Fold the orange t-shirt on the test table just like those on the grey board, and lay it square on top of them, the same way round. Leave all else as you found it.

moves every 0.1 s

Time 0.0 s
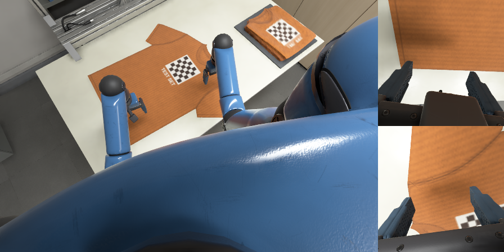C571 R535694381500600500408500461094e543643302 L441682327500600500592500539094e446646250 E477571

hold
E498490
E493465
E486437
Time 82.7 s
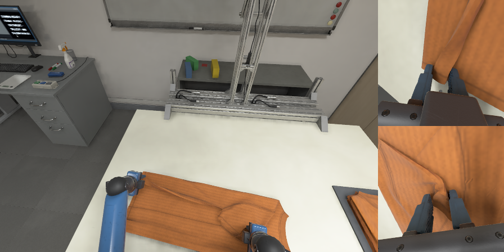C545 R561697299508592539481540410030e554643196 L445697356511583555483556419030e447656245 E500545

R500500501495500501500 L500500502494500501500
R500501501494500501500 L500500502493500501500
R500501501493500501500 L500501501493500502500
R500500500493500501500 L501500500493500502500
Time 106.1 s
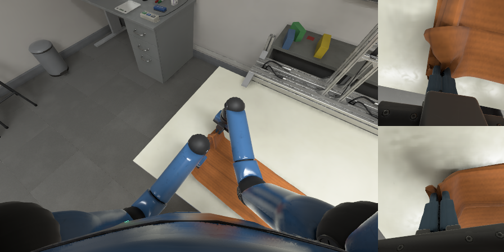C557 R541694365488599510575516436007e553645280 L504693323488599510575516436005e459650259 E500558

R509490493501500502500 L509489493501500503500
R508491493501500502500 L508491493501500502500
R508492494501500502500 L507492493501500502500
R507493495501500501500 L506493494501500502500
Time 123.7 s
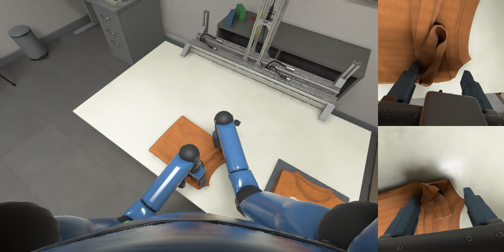C557 R546707344514598488574481436074e551648273 L511707307514598488575482436074e452652252 E500558

R509500492 L509500492
R510500491 L510500492
R510500491 L510500491500500500505
R510499492 L510500491
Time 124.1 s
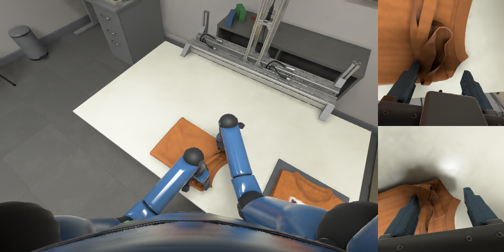C557 R551707341514598488574481436074e552649269 L515707303514598488574481436074e453652252 E500558

R510500492 L510499491
R508500493 L509499492
R506499494 L507500494500500499496
R505499495 L505499496
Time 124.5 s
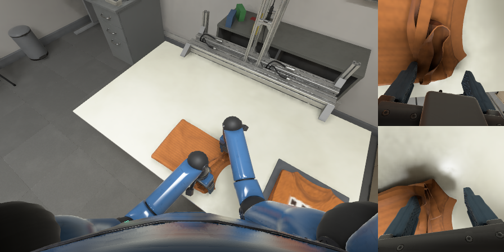C557 R554706338514598488574481436074e553650266 L519707300515598488574481436079e453652251 E500558

R504498497 L503498497
R503496498499500499500 L502496498499500499500
R502494498 L502494498
R502492498 L502492498
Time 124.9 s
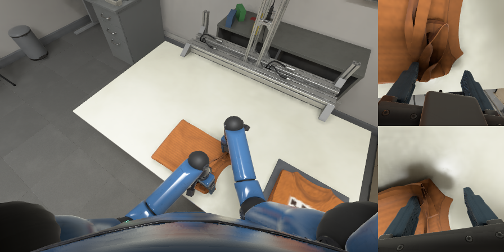C557 R555704337515598487574480436074e554650265 L520705299516598487574480436075e453652251 E500558

R502491498499500499500 L502491498499500500500
R501490498 L502490499499500499500
R501490500 L501490499
R501490499500500499500 L500490499
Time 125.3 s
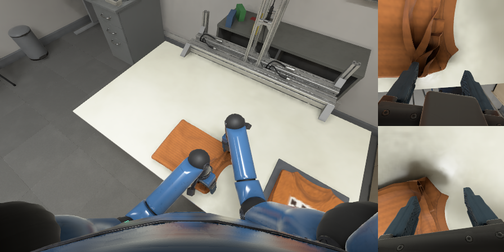C557 R556700336516598486574479436074e554650265 L520700298516598486574479436075e453652252 E500558

R500490499 L501490499
R500491500 L501491500499500499500
R501492500499500500500 L501492500
R501495500 L500495500
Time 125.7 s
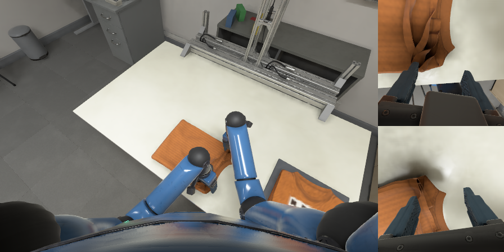C557 R556696336517598485574478436074e554650265 L521696298517597485574477436075e454651252 E500558

R500498500
hold
hold
R494500505501500500500 L496500501
R488500511502500501500 L493500503
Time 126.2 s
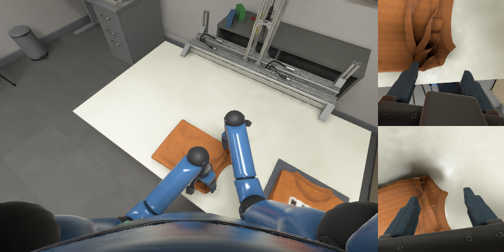C557 R554696338516598486574479436074e553650266 L519696299517597485574477437075e453651252 E500558

R485501513502500503500 L491500504
R483502514502500503500 L490500505501501501500
R482502516503499503500 L490501505
R481503516503499503500 L490501504
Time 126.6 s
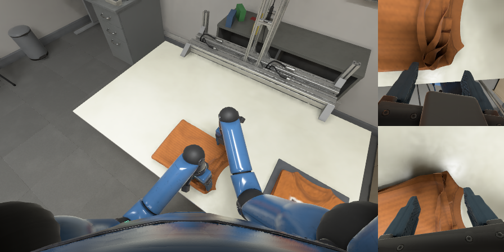C557 R547697344512599490575484436074e552648271 L515697301516598486574478436075e452652251 E500558

R480503516503500504500 L491502502
R480504515503500504500 L493502501500500501500
R480505516504500504500 L495503500501500501500
R480506515504500504500 L497504500
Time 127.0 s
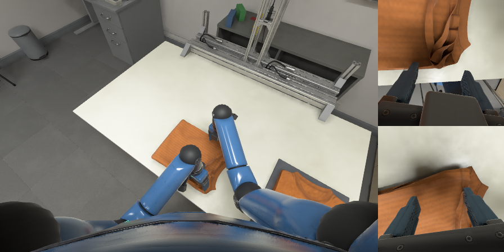C557 R538700351506600495576492435074e550647276 L512698301516598487574479436075e451652250 E500558

R480507514503500504500 L498505499
R481509513503500503500 L498508499500500501500
R484511511503500503500 L498510499
R488513508503500503500 L498509499501500501500
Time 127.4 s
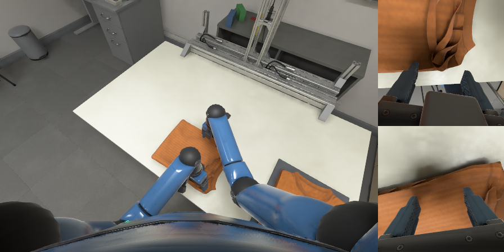C557 R530704357502600499576498435074e548645279 L511702301515598487574480436075e450652249 E500558

R493516505 L499509499
R496516503 L500508499
R498510501 L500504500
hold
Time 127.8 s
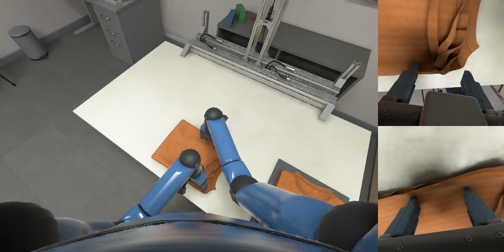C557 R528710358501600500576499435074e547645281 L511704301514598488574481435075e450652249 E500558

R500500500
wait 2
R500502500
R500503500
R500503500
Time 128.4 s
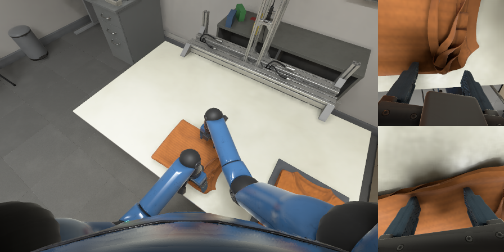C557 R528710358501600500576499435074e547645281 L511704301514598488574481435075e450652249 E500558

R500504500
R500504500
R500504500
hold
R500503499
hold
L500500500
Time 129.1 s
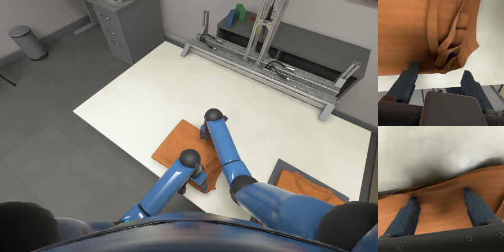C557 R528711359501600501576500435074e547645281 L511704301514598488574481435075e450652249 E500558

R500504499
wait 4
L501502500500500499503
L502505500499500499497
L503505500498499499500
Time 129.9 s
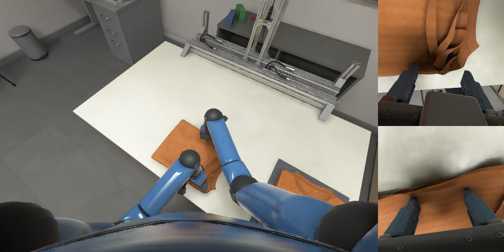C557 R528711359501600501576500435074e547645281 L512705301515598487574480436075e450652249 E500558

L503504500499499498494
L503503499499500498500
R500503499 L504502498498500498496
L505500497498500498500
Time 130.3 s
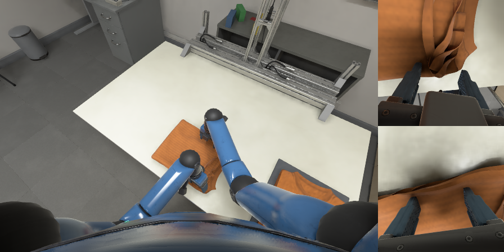C557 R528711359501600501576500435074e547645281 L513707300518597485574477437065e450652249 E500558

L505500496498500498496
R500504499 L505500496498500497500
L506500495498500497496
L506500495497500498500
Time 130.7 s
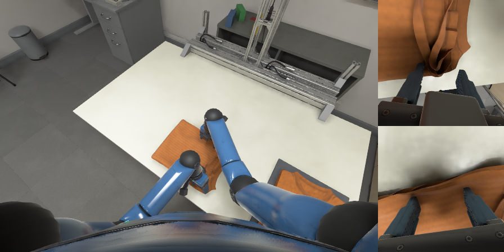C557 R528711359501600501576500435074e547645281 L516707298521596482573472437057e450652249 E500558

L506499495497500497500
L507499495498500497500
L507500495498500497500
L507500495497500497500
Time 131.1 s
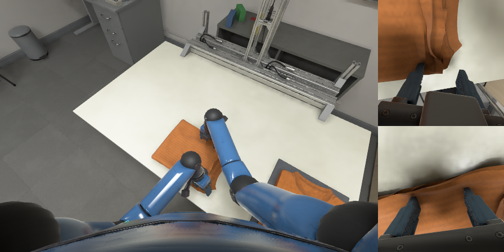C557 R528711359501600501576500435074e547645281 L519707296525594479571467438057e450652249 E500558

L506500494497500498500
L507499494498500498500
L507499495498500497500
L507499495497500497500
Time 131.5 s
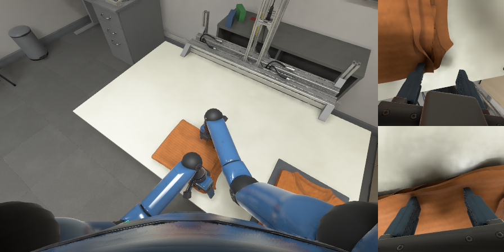C557 R528711359501600501576500435074e547645281 L522706293529592475570462440057e450652249 E500558

R500503499 L507500494497500497500
L507499494498500497500
L507499494498500497500
L507499495498500497500
